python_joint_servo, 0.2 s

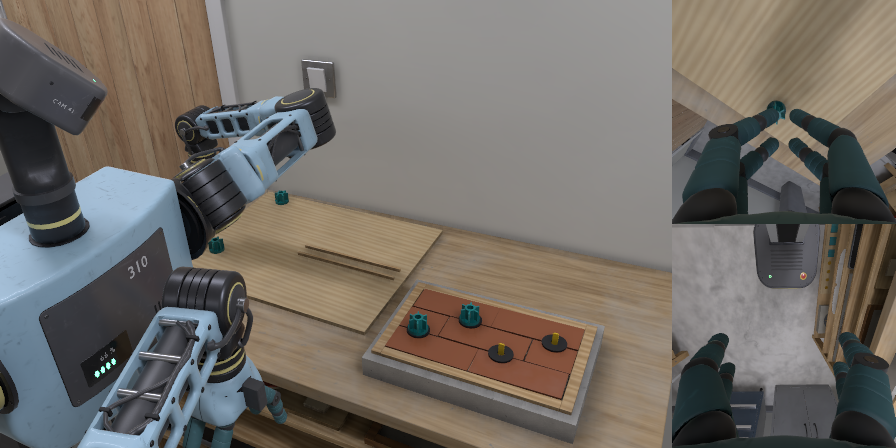R joints 91 24 -80 128 98 -98 15, 284 -20 212, 0 0 -100, 0 100 0, 112, tips 19 -66 131, 19 66 131, -19 66 131, -19 -66 131. L joints 123 80 70 97 -94 -77 -49, -211 552 106, 1 0 -100, 62 -78 1, 10, tips 18 13 132, 19 -13 131, -19 -13 131, -19 13 131. Torso joints 747. Base. Camera 676 -406 832, -44 73 -52, 88 47 -7
right.servo_j([1.593, 0.413, -1.388, 2.228, 1.707, -1.708, 0.255])
right.gripper.move(0.112)
right.move_thumb(0.019, -0.066, 0.131)
right.move_index(0.019, 0.066, 0.131)
right.move_middle(-0.019, 0.066, 0.131)
right.move_ring(-0.019, -0.066, 0.131)
left.servo_j([2.148, 1.401, 1.219, 1.693, -1.638, -1.352, -0.864])
left.gripper.move(0.010)
left.move_thumb(0.018, 0.013, 0.132)
left.move_index(0.019, -0.013, 0.131)
left.move_middle(-0.019, -0.013, 0.131)
left.move_ring(-0.019, 0.013, 0.131)
torso.move(0.747)
base.move(0.000, 0.000, 0.000)

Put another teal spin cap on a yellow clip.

right.servo_j([1.594, 0.412, -1.388, 2.226, 1.707, -1.709, 0.254])
left.servo_j([2.169, 1.509, 1.236, 1.586, -1.599, -1.308, -0.763])
left.move_ring(-0.019, 0.013, 0.132)
